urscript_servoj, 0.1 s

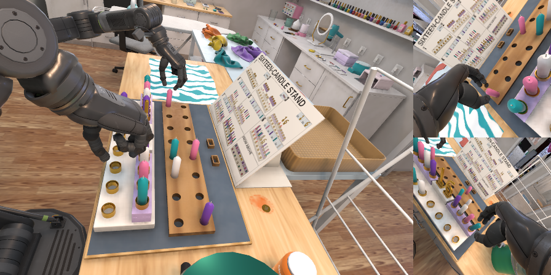R joints 117 58 -71 111 -85 88 -148, 449 -209 216, 0 0 -100, 91 42 0, 29, tips 15 25 124, 24 68 125, 6 69 125, -10 40 66, -22 39 60. L joints 101 54 -73 93 84 -74 15, 573 250 116, 0 0 -100, -91 42 0, 28, tips 15 -25 125, 24 -69 125, 6 -68 126, -10 -40 66, -21 -39 60. Torso joints 213. Base. Camera 492 -510 508, 26 74 -62, 96 -17 20
servoj([2.0428, 1.0085, -1.2308, 1.9433, -1.4882, 1.5336, -2.5775]) # right
rq_move(178) # right
set_thumb([0.015, 0.025, 0.124]) # right
set_index([0.024, 0.068, 0.125]) # right
set_middle([0.006, 0.069, 0.125]) # right
set_ring([-0.010, 0.040, 0.066]) # right
set_little([-0.022, 0.039, 0.060]) # right
servoj([1.7591, 0.9394, -1.2738, 1.6251, 1.4678, -1.2915, 0.2609]) # left
rq_move(179) # left
set_thumb([0.015, -0.025, 0.125]) # left
set_index([0.024, -0.069, 0.125]) # left
set_middle([0.006, -0.068, 0.126]) # left
set_ring([-0.010, -0.040, 0.066]) # left
set_little([-0.021, -0.039, 0.060]) # left
set_torso([0.213])
set_base([0.000, 0.000, 0.0000])

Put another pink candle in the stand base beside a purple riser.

servoj([2.0270, 0.9895, -1.2413, 1.9360, -1.5086, 1.5176, -2.5706]) # right
set_middle([0.006, 0.068, 0.125]) # right
set_ring([-0.010, 0.040, 0.065]) # right
set_little([-0.021, 0.039, 0.060]) # right
servoj([1.7521, 0.9486, -1.3033, 1.6342, 1.4649, -1.2579, 0.2641]) # left
rq_move(215) # left
set_thumb([0.015, -0.035, 0.125]) # left
set_index([0.024, -0.062, 0.126]) # left
set_middle([0.006, -0.059, 0.126]) # left
set_little([-0.022, -0.039, 0.059]) # left
set_torso([0.215])
set_base([0.000, 0.000, 0.0001])
